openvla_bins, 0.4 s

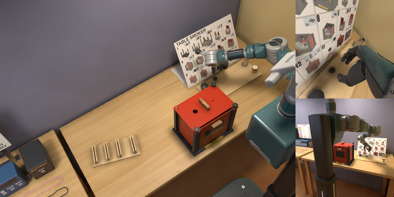R 409 -166 1782, 8 59 80, 68 -62 39, 36, tips 15 21 124, 24 72 125, 6 72 125, -10 40 66, -22 39 59. Base. Camera 1477, -9 -58 -81

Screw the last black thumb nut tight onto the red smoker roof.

129 138 145 130 143 148 95 128 128 128 128 128 128 128 128 128 128 128 128 128 128 128 128 128 128
